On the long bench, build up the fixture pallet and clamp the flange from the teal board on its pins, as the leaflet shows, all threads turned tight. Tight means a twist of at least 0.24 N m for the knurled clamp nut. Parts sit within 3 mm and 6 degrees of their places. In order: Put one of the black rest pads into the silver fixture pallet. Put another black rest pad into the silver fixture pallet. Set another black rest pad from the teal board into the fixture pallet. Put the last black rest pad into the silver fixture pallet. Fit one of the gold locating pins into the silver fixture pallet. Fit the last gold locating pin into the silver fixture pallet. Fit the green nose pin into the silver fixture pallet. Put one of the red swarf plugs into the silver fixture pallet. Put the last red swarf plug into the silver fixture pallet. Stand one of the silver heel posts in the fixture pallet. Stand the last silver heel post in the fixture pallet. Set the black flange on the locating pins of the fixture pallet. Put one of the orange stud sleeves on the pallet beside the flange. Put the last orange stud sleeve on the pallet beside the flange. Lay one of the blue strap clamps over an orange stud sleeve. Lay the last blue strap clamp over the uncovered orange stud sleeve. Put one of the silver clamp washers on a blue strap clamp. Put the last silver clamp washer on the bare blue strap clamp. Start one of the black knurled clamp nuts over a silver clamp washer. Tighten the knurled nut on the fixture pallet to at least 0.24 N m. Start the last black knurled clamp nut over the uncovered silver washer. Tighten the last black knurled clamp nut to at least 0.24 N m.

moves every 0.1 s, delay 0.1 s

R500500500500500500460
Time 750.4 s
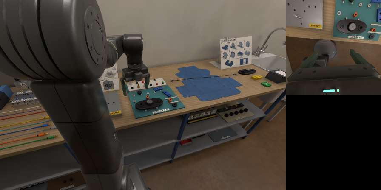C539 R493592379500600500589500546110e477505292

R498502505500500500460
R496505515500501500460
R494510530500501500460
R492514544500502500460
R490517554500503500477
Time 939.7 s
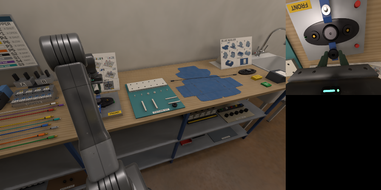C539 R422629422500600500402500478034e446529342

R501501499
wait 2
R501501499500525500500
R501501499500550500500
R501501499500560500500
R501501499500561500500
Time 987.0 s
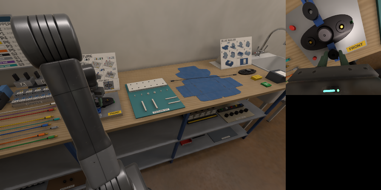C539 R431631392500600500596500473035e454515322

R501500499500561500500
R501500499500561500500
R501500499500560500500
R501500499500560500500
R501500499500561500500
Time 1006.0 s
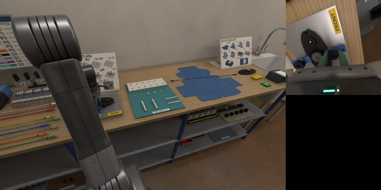C539 R431632392500600500505500400034e453516323

R501499499500519500500
hold
hold
R500499499500502500510
R500499499500502500509
hold
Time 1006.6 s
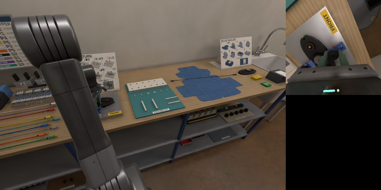C539 R431632392500600500483500401034e453516323

hold
hold
hold
hold
hold
R501488499
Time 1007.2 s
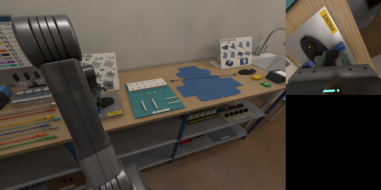C539 R431632392500600500482500402043e453516323

R501475499
R502460496
R503452491
R509456478
R514469467
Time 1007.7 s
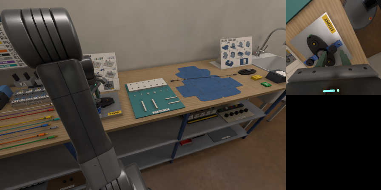C539 R432614389500600500482500402043e460510311

R514483468
R510494476500500500500
R505499487
hold
hold
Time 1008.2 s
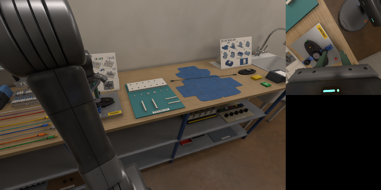C539 R437608378500600500482500402043e466507300

hold
hold
hold
hold
hold
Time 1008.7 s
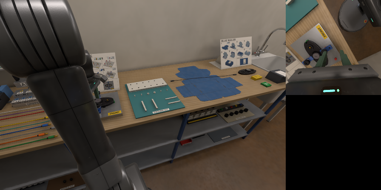C539 R437608377500600500482500402043e466507300

hold
hold
hold
hold
hold
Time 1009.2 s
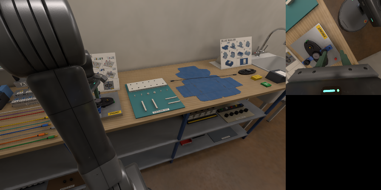C539 R437608377500600500482500402043e466507300

done
